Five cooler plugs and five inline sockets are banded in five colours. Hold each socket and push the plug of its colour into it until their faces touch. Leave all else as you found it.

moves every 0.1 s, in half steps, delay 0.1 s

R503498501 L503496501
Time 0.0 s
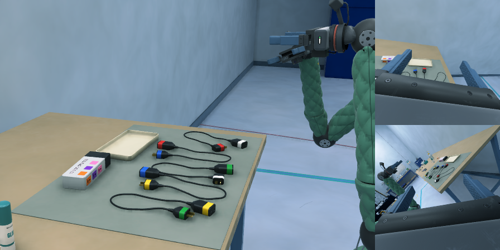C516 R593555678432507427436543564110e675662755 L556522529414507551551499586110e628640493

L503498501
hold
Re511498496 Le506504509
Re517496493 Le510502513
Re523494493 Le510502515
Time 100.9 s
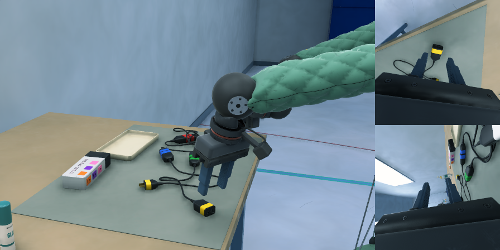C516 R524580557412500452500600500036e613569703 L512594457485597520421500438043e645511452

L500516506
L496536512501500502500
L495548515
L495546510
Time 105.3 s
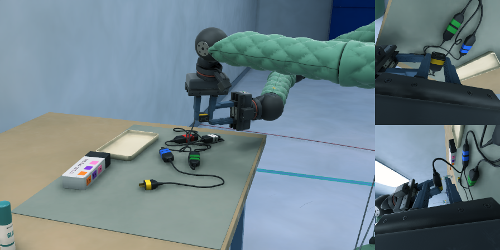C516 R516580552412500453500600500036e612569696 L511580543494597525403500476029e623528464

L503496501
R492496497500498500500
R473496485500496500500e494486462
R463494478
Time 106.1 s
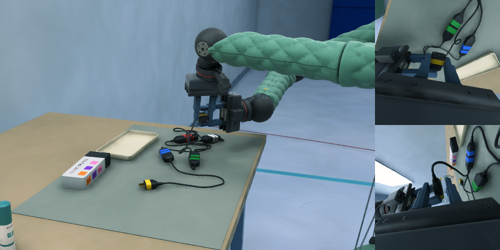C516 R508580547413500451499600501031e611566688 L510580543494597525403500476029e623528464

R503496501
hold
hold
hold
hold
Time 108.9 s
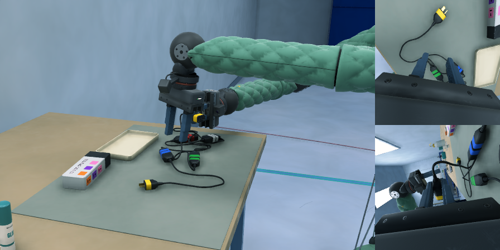C516 R502580547448500415501600500019e616577689 L491583506486599500432491573041e620529466

L468528452485548510500
L471530458487542510500
L473528465488534507500
L482522475491524506500
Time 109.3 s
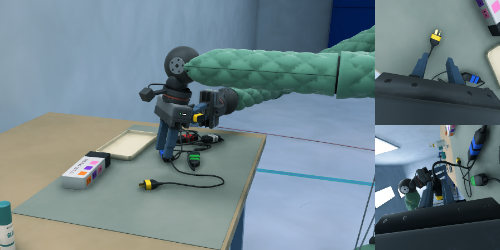C516 R502580547448500414500600500019e616576689 L484590495479598495463497593041e619531467

L490512487495512504500
hold
hold
hold
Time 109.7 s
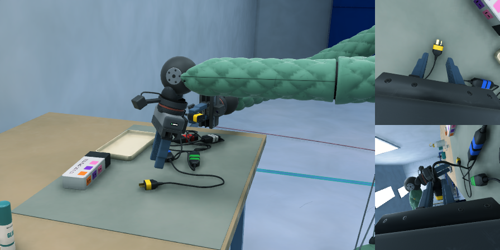C516 R502580547448500414500600500019e616576690 L481594492476597494474500597041e619532467

hold
L503496501
R503492503
L503494503
R503492503
hold
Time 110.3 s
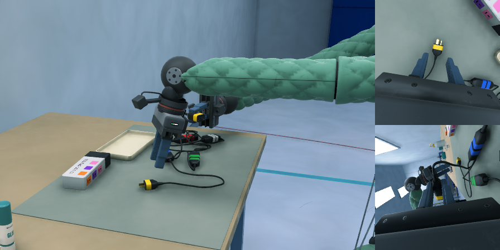C516 R502580547448500414500600500019e615576690 L481594492476597494474500596041e619532467

hold
L496516500
L490538497
L488550496
L490546495
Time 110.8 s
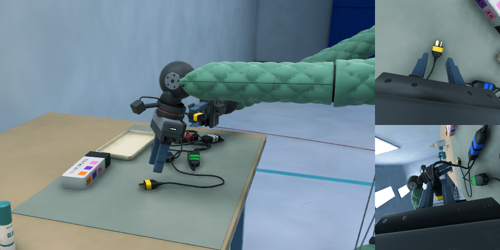C516 R503580547448500415500600500019e615576690 L479598492476597494474500596041e617534469

L493538498
L496524500498500501460
L500510500e474514521
L501502502
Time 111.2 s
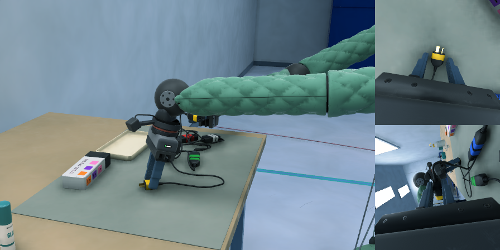C516 R502580547448500414500600500019e615576690 L477607491476597493473500596039e615537471

L502498499500500500500
hold
hold
L501498502
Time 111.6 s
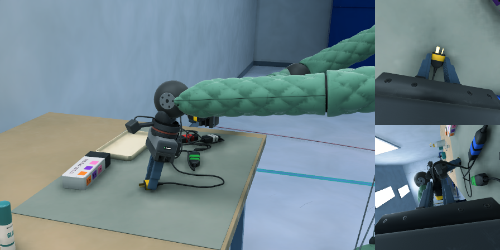C516 R502580547448500414500600500019e615576690 L477608490476597493473500596027e615537471

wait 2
L504476505
L507450508500502500500
L517424517500512500500
L530416527500526500500
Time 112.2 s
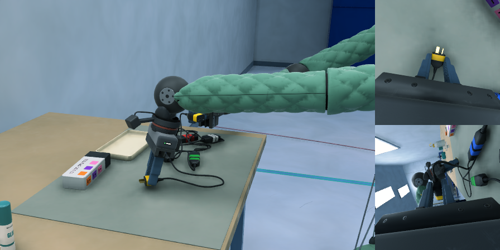C516 R502580547448500414500600500019e615576690 L477604491476597493474500597027e615535470

L548420546501538502500
L564438559503548501500
L575458570502554499500
L579470574502558499500
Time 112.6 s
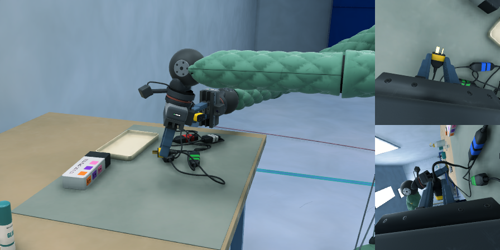C516 R503580547448500414500600500019e615576690 L486589500474597500500500600027e623528464

L579478574502558499500
L578480572502558499500
L581480575502558499500
L577480575502552499500
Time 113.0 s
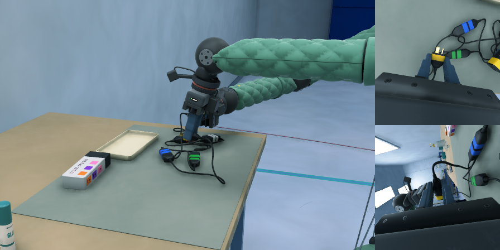C516 R502580547448500414500600500019e616576690 L503584516476597510542500591027e632522458

L568480574502544499500
L550482568500534500500
L520488557500522500500
L495494543502512499500
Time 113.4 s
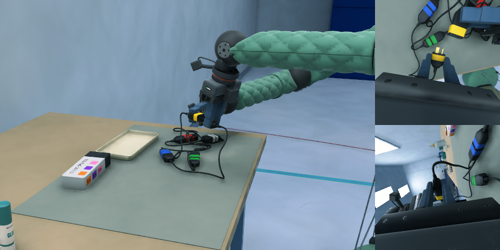C516 R503580547448500414500600500019e616576690 L516580531481596518569500573027e636519456

L491496525
hold
hold
hold
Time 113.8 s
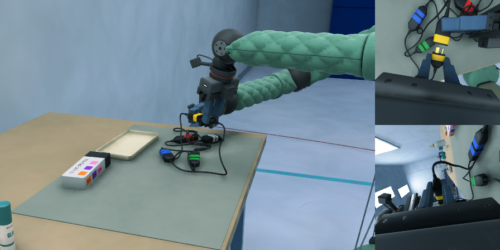C516 R502580547448500414500600500019e616576689 L515580537482596520572499569027e632521458

R503492503
hold
L501498502
hold
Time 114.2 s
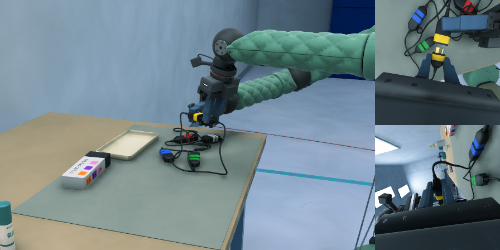C516 R502580547448500415500600500019e615576690 L515580537482596520572500569027e632521458

L503496501
hold
hold
R503494503 L501496502497500499500
L499496503495502498500
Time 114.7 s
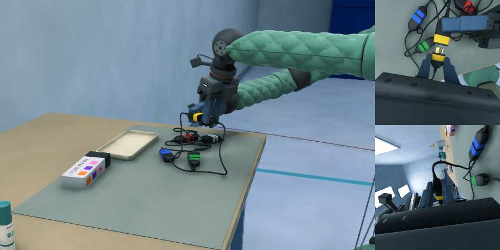C516 R502580547448500414500600500019e615576690 L515580537482596519572500569027e632521458

L498496505
L497496508497500499500
L497496508
L497496508
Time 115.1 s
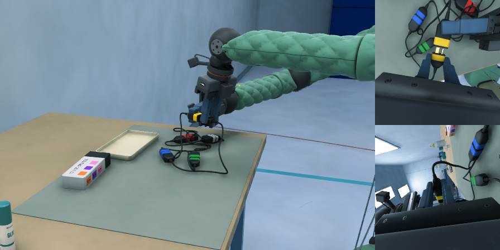C516 R502580547448500414500600500019e615576690 L514580538484597517573500569027e630523460

L495496509
L494496511
L492496514
L489496515
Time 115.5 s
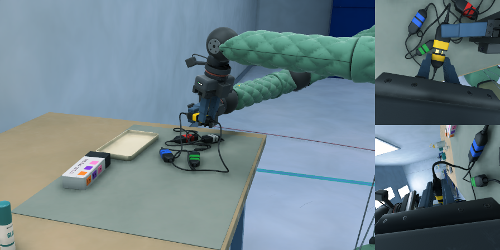C516 R502580548448500415500600500019e615576690 L512580539484597517573500568027e628525461

L488496518
L486496518
L489494515
L494494511
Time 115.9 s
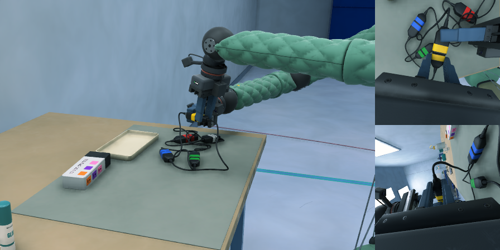C516 R501580549446500416500600500019e615575690 L510580541485598516573500568027e625527463

hold
hold
L503496501
L509496494
L512494493
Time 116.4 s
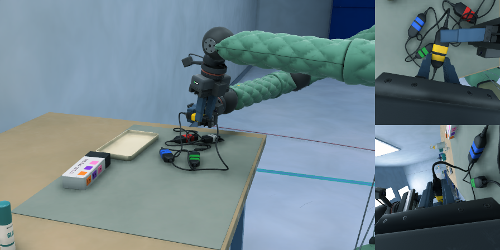C516 R501580548447500415500600500019e615575690 L511580541484597516573500568027e625527463

L510494494
L507496497
hold
hold
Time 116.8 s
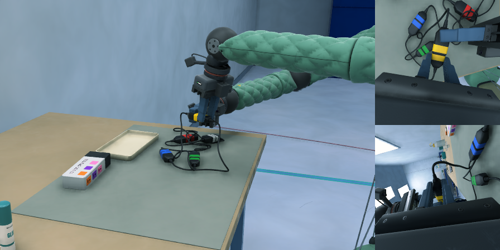C516 R503580547448500414500600500019e615576690 L512580540483597517573500569027e627525461

hold
R503494503500500500517
hold
hold
hold
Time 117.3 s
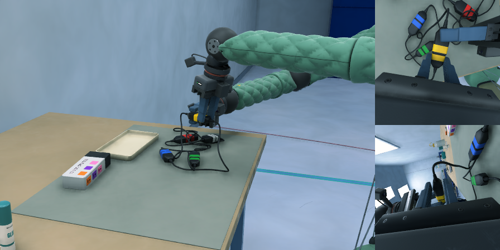C516 R503580547448500414500600500036e615576690 L512580540484597517573500569027e628525461

R503494501
L503494501
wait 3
R516494524 L503496501
R528494545 L501498497
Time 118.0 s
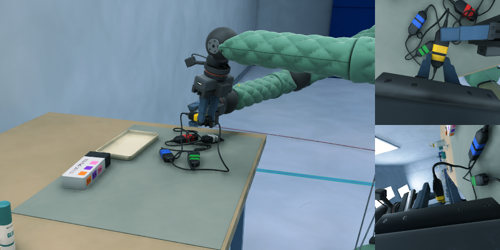C516 R502580547448500414500600500036e615576690 L512580539484597517573500569027e628525461

R531494552 L493502483500502500500
R528494538 L486510465500506500500
R517496521 L476520439503510501500
L467526423503512501500
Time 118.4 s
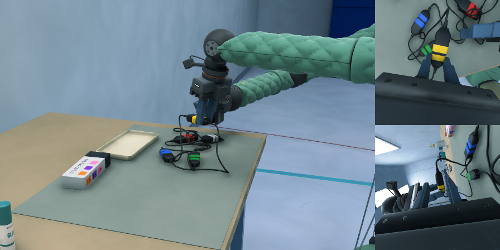C516 R508580556448500415500600500036e615575703 L510582536484597517574500567027e628525461

R504494499 L464528415501514502500e490506506
L464530415499516503500
L465528417499518503500
L467532421501516502500
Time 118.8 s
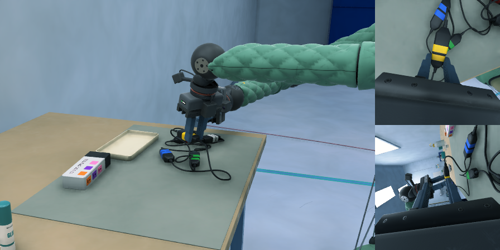C516 R508580557448501414500600500036e615575704 L502589518485597520581500559027e629524460

L469538426501514502500
L474546433500512500500
R503496501 L480548450498508501500
L486544465499504503500
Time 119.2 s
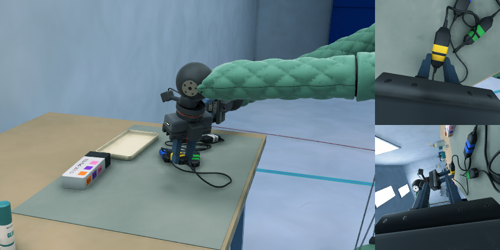C516 R508580557448500414500600500036e615574704 L495598502488597523587499549027e626528462

R503494503 L494534479
L499524486500500500516
L500510496
L500502500
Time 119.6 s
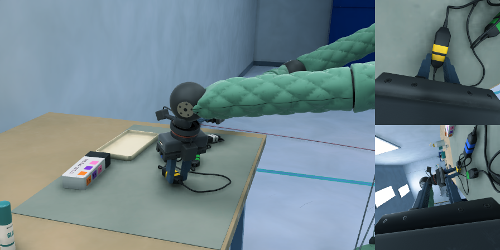C516 R508580557448500414500600500036e615575704 L493607496488597523588500547027e624531464

hold
L503496501
hold
hold
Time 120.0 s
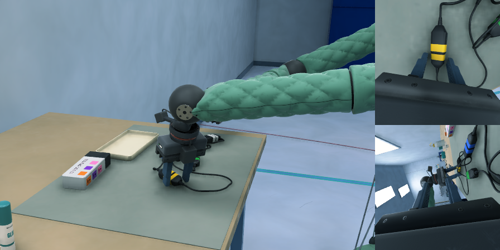C516 R508580557448500414500600500036e615575704 L492608495488597523588500547043e624531464

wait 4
L504494500
hold
hold
hold
R514480508 L507468495
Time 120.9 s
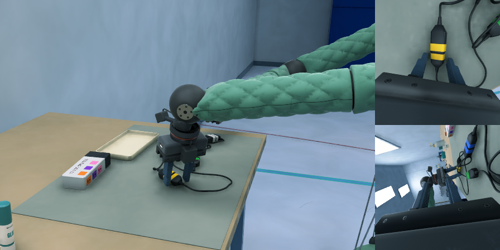C516 R508580557448500414500600500036e615575704 L493607495488597523588500547043e624531464

R527464513 L513440490
R537448522 L527412492
R542442524 L537402502
R541442523 L545408510
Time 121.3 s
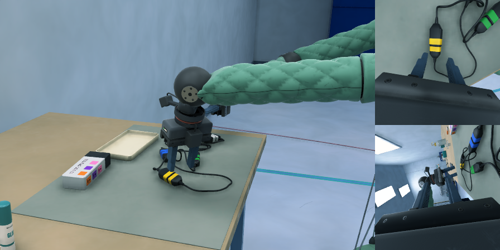C516 R513572560448500415500600500036e613567712 L496595494488597523588500548043e628527461

R537450518 L545422517
R529462514 L537440513500500500500
R522468513 L530454510
R514480508 L518474508
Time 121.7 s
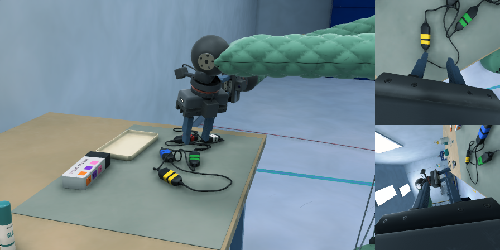C516 R521563564448500415500600500036e610554721 L505580497487597522588501548043e635519457

hold
R503496501 L503496503
hold
hold
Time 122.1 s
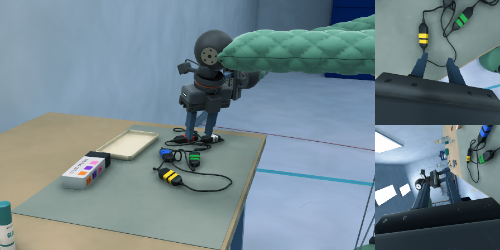C516 R521562564448500414500600500036e610551723 L506578497488597523588500548043e637517456

hold
hold
R504496500
hold
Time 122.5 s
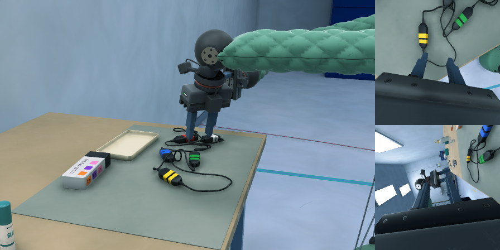C516 R521562564448500414500600500036e610551723 L506578497488597523588500548043e637517456

hold
hold
hold
hold
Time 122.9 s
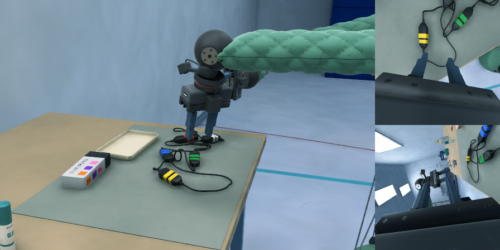C516 R521562564448500414500600500036e610551723 L506578497488597523588500548043e637517456

done
